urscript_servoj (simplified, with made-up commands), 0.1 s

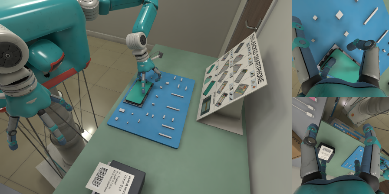R joints 88 54 -61 121 104 -97 -3, 354 -150 223, 0 0 -100, 0 100 0, 126, tips 0 -73 123, 72 0 123, 0 72 123, -72 0 123. L joints 62 87 -86 141 -135 68 97, 352 350 42, 39 10 -92, 89 24 40, 41, tips 0 29 111, 96 0 108, 0 -26 109, -96 0 108. Torso joints 460. Camera 692 -221 592, -38 60 -70, 81 59 6
right: servoj([1.5391, 0.9374, -1.0702, 2.1085, 1.8068, -1.6938, -0.0507])
right: rq_move(0)
right: set_thumb([0.000, -0.073, 0.123])
right: set_index([0.072, 0.000, 0.123])
right: set_middle([0.000, 0.072, 0.123])
right: set_ring([-0.072, 0.000, 0.123])
left: servoj([1.0830, 1.5169, -1.5067, 2.4693, -2.3555, 1.1802, 1.6909])
left: rq_move(172)
left: set_thumb([0.000, 0.029, 0.111])
left: set_index([0.096, 0.000, 0.108])
left: set_middle([0.000, -0.026, 0.109])
left: set_ring([-0.096, 0.000, 0.108])
set_torso([0.460])

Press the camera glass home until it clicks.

right: servoj([1.5403, 0.9352, -1.0707, 2.1031, 1.8072, -1.6952, -0.0535])
left: servoj([1.0680, 1.5041, -1.5119, 2.4634, -2.3971, 1.1852, 1.7146])
left: rq_move(160)
left: set_index([0.096, 0.000, 0.109])
left: set_middle([0.000, -0.031, 0.113])
